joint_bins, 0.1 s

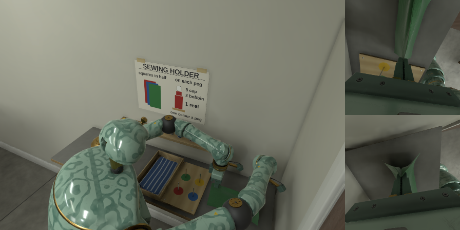R joints 108 7 -105 43 -108 101 -128, 665 -115 904, 0 -1 -100, -76 -65 0, 2. L joints 108 10 -97 77 129 -104 51, 549 14 913, 0 1 -100, -74 -67 -1, 2. Torso joints 237. Base. Camera 63 -542 1749, 35 77 -53, 91 -41 1

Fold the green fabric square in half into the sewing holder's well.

132 128 128 129 129 132 122 3 133 129 128 131 134 127 136 3 128 128 128 128
